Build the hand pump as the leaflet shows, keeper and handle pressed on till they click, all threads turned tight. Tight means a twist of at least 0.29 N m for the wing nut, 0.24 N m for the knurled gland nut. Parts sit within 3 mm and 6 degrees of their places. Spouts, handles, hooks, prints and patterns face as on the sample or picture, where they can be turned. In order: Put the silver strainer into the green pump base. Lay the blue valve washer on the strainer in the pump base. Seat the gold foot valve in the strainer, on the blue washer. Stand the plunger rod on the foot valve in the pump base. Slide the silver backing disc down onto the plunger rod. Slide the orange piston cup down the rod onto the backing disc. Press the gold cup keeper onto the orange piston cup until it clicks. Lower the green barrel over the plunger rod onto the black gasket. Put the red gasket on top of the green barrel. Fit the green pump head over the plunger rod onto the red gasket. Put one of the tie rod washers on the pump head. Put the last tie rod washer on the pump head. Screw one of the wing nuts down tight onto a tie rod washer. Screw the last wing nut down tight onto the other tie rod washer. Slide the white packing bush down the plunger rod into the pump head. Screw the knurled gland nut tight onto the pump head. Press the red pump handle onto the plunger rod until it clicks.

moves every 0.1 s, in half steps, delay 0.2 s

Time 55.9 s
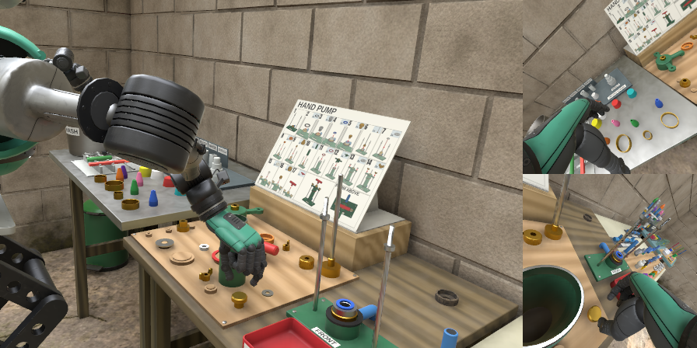C516 R497607446503600498593496464021t515521624i515571625m506544573r490540565l479539559e471522379 L390563575500600499419499441096t515512623i521394624m504394625r488393622l472396602e299558547

hold
hold
R502512501
R502522501
R500524500
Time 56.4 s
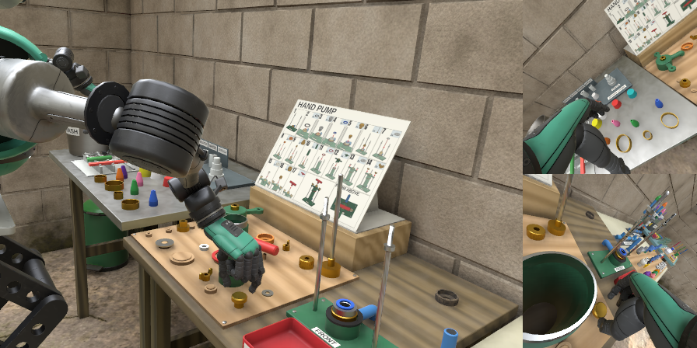C516 R497610446503600498593497464023t515520625i515573625m507544575r490540566l479539560e471523381 L390563575500600500419500441096t515512623i521394624m504394625r488393622l472396602e299558547

R500520500
R500512500
hold
hold
Rt500503500i500498500
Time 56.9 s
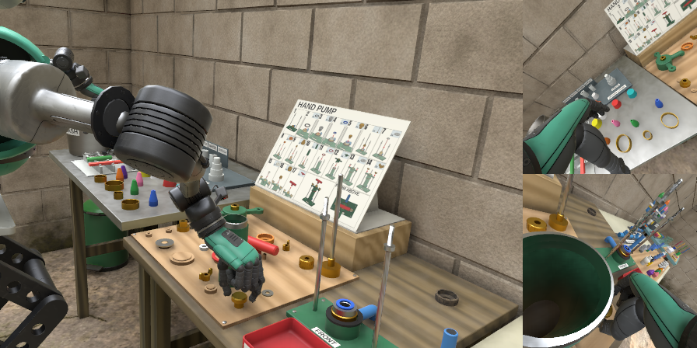C516 R497615447503600498593497464023t515520625i515573625m507544575r490540566l479539560e472525383 L390563575500600500419500441096t515512623i521394624m504394625r488393622l472396602e299558547

Rt500506500i500495500
hold
Rt500505500i500495500
Rt500500499i500495500
Rt500504499i500496499m500500499
Rt500508498i501494498m500500497r500500497l500500497
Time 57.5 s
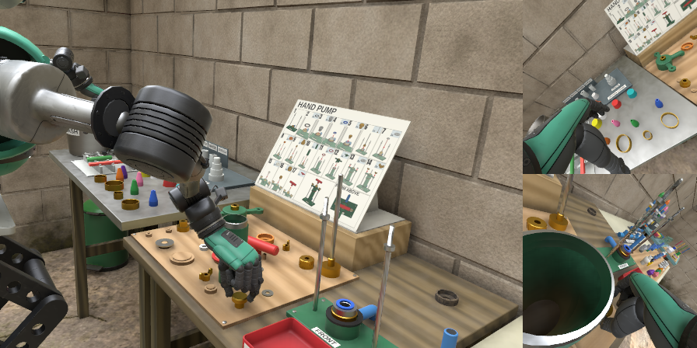C516 R497615447503600498593497464016t515525625i515569625m507544575r490540566l479539560e472525383 L390563575500600500419500441096t515512623i521394624m504394625r488393622l472396602e299558547

Rl501500497
R500496500t501509499i501494499m500500497r500500497
R501480498t501508499m500500497r500500497l501501498
R503460495t501507499m500500497l500500498
R512440484t500504499i500495499m500500497r500500497l500500498
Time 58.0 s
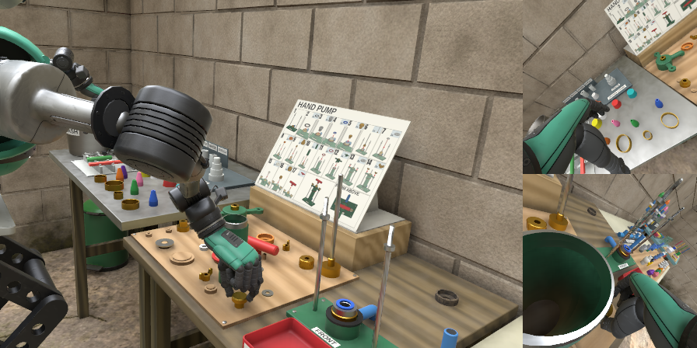C516 R497615447503600498593497464014t515526624i515568625m507544571r490540563l479539557e472525383 L390563575500600500419500441096t515512623i521394624m504394625r488393622l472396602e299558547

R524428470t500503499i500497499m500500497r500501497l500500498e476472446
R537428459t499497501i499503501m499500506r500500506l500499505
R529454473500498500500t499500502i499501502
hold
Rt500504500i501496500
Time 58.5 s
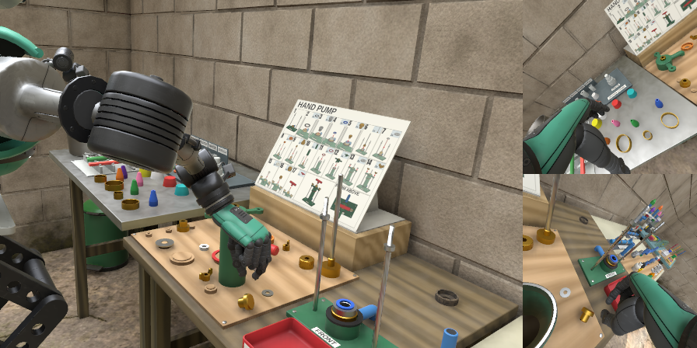C516 R502599441503600498593497464003t516534623i516561624m507543569r490540561l478539555e467520372 L390563575500600500419500441096t515512623i521394624m504394625r488393622l472396602e299558547

Rt500506500i501494500
Rt500506500i501494500
Rt500505500i500495500
Rt500505500i501494500
R501492498502498501500t500495500i500503500
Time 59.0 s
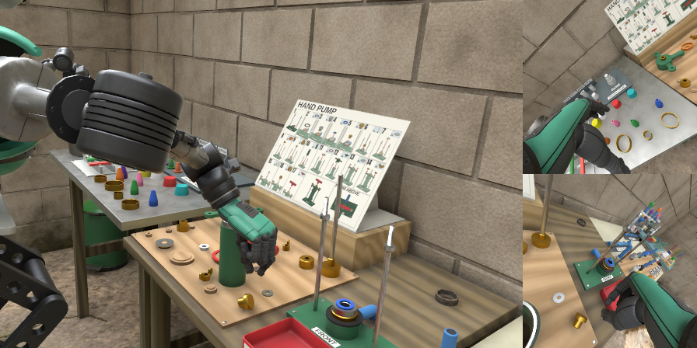C516 R503597440503600498593497465000t515538625i516557626m506544574r490540566l478539560e466520370 L390563575500600499419500441096t515512623i521394624m504394625r488393622l472396602e299558547

R500474500503494502500t500488500i499510499
R498452499505488503500t500483500i498518500
R496434500510478506500t500483499i499517498
R494426503515472506500
R491428508517468507500t500494500
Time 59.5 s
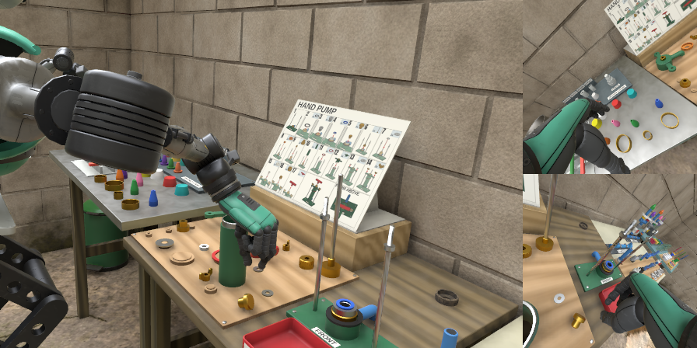C516 R503592440502600500595499469008t515530625i516563626m506544574r490540566l478539560e463519366 L390563575500600500419499441096t515512623i521394624m504394625r488393622l472396602e299558547

R489432512516468509500
R485438514516468509500
R480446518517466507500
R476456518517466507500
R469468517517466510500
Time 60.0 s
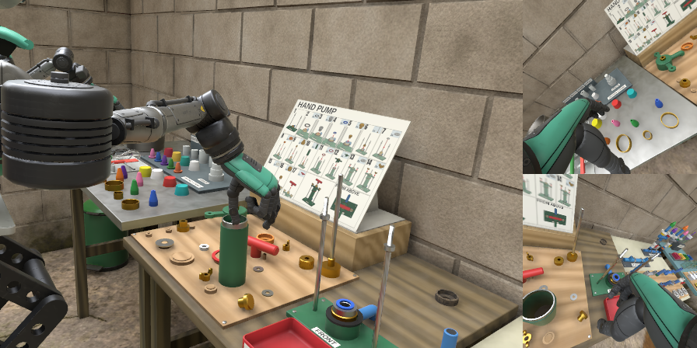C516 R500573442492599513600508498025t515518625i515574625m506544574r490540566l478539560e452520354 L390563575500600500419500441096t515512623i521394624m504394625r488393622l472396602e299558547

R463486516517466510500
R460502514517468507500
R461520507517468507500e465522480
R468534503518466508500
R478542501517466510500
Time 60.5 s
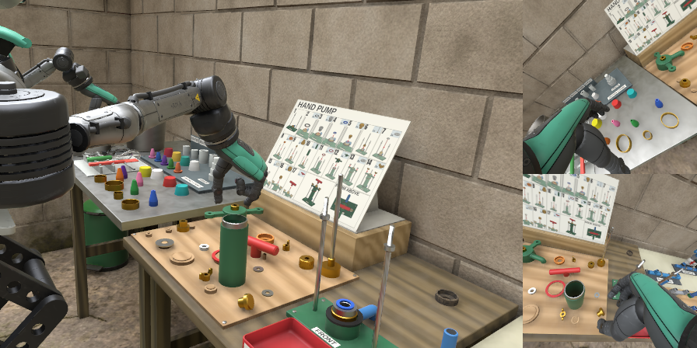C516 R491566447479595524594513531025t515518625i515574625m506544574r490540566l478539560e445523349 L390563575500600500419500441096t515512623i521394624m504394625r488393622l472396602e299558547

R489548498516468509500
R502552497516466509500
R512554495517466507500
R522554494517466507500
R530552492517468507500
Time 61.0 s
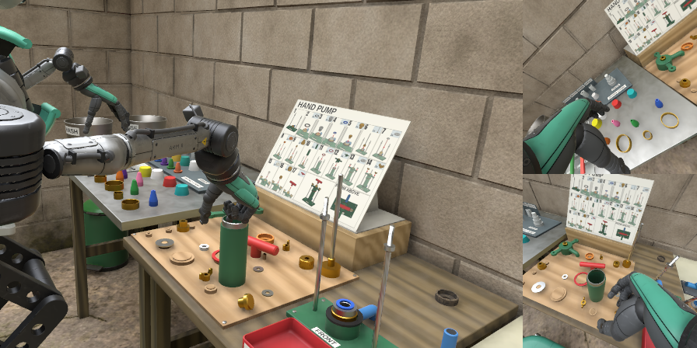C516 R485578448462588528578514561025t515518625i515574625m506544574r490540566l478539560e441525346 L390563575500600500419500441096t515512623i521394624m504394625r488393622l472396602e299558547

R537552492517468507500
R540554491517466507500
R544556491517466507500e569490565
R546558492517468507500e568512574
R540564495517470507500e558534575
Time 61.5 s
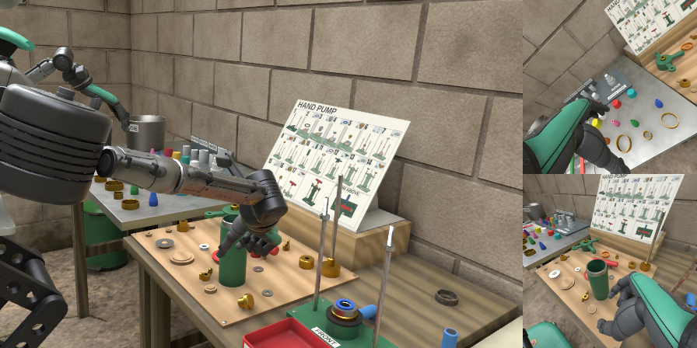C516 R493593446447580526554508584025t515518625i515574625m506544574r490540566l478539560e453522355 L390563575500600500419500441096t515512623i521394624m504394625r488393622l472396602e299558547

R530564496513476505500e545546570
R518552497510484503500e525546549
R509534496504492500500
R504518498
R503504499501500498500
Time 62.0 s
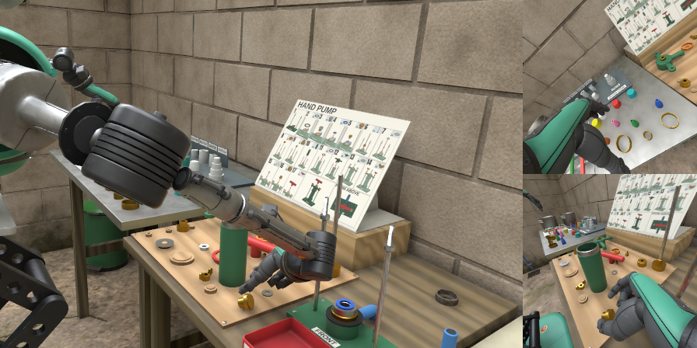C516 R502608444436573522531499595025t515518625i515574625m506544574r490540566l478539560e467531374 L390563575500600500419500441096t515512623i521394624m504394625r488393622l472396602e299558547

hold
hold
R502514501497500501500
R503528502495500501500t500502500i500499501e503522515
R502530501e503526515
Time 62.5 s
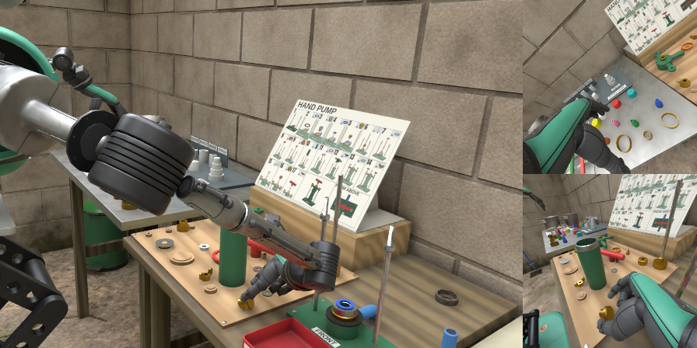C516 R502611444436573522530498595025t515518625i515574625m506544574r490540566l478539560e468533375 L390563575500600500419500441096t515512623i521394624m504394625r488393622l472396602e299558547

R500526500i500499500e499520509
R500516500500500500500
hold
R500498500
Rt500503500i500497500
